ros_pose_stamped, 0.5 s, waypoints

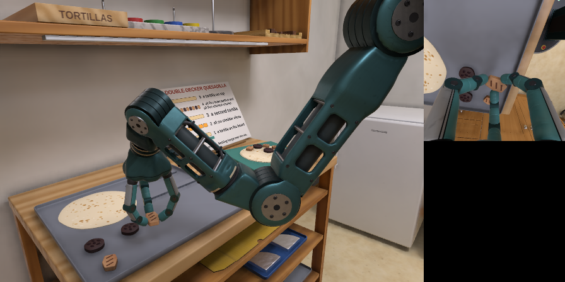R 441 213 68, 0 0 -100, -89 45 0, 28, tips 0 -22 151, 19 11 151, -19 11 151. Base. Camera 13 546 384, 59 -76 -28, -79 -61 -3
pose: {position: {x: 0.4406, y: 0.2134, z: 0.0684}, orientation: {x: -0.522, y: 0.853, z: 0.001, w: 0.001}}
gripper: {position: 0.0276}
thumb: {thumb_x: 0.0000, thumb_y: -0.0221, thumb_z: 0.1512}
index: {index_x: 0.0191, index_y: 0.0110, index_z: 0.1510}
middle: {middle_x: -0.0191, middle_y: 0.0110, middle_z: 0.1513}
base: {forward: 0.0000, left: 0.0000, turn_left: 0.000}

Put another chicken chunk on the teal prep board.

pose: {position: {x: 0.4574, y: 0.0226, z: 0.0769}, orientation: {x: -0.410, y: 0.912, z: 0.001, w: 0.002}}
gripper: {position: 0.0127}
thumb: {thumb_x: 0.0000, thumb_y: -0.0164, thumb_z: 0.1491}
index: {index_x: 0.0105, index_y: 0.0058, index_z: 0.1473}
middle: {middle_x: -0.0106, middle_y: 0.0059, middle_z: 0.1474}
base: {forward: 0.0001, left: 0.0000, turn_left: 0.000}
